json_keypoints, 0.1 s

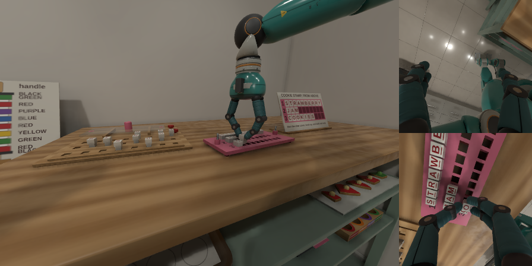R 322 -403 50, -2 2 -100, -100 -1 2, 10, tips 0 -14 145, 12 10 145, -12 16 147. L 289 332 258, 0 0 -100, 0 -100 0, 126, tips 0 75 145, 12 -74 147, -12 -74 147. Base. Head -46 14. Camera 163 -67 135, 68 -70 -24, -72 -70 0
{"right": {"points": [324.6, -404.9, 169.7, 336.7, -402.8, 49.4, 306.7, -403.1, 50.1], "thumb": [0.0, -14.0, 145.2], "index": [11.5, 10.2, 145.0], "middle": [-11.5, 16.1, 146.5]}, "left": {"points": [288.4, 331.7, 377.8, 288.6, 258.6, 257.8, 288.4, 404.7, 257.8], "thumb": [0.0, 75.1, 145.4], "index": [11.5, -74.1, 146.5], "middle": [-11.5, -74.1, 146.5]}, "base": [0.0, 0.0, 0.000], "head": [-0.800, 0.245]}

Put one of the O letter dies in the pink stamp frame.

{"right": {"points": [324.6, -404.8, 165.7, 331.7, -402.9, 45.5, 311.7, -403.1, 46.0], "thumb": [0.0, -10.1, 144.0], "index": [11.5, 10.3, 145.0], "middle": [-11.5, 10.9, 145.0]}, "left": {"points": [288.5, 331.6, 377.8, 288.7, 258.6, 257.8, 288.5, 404.7, 257.7]}}
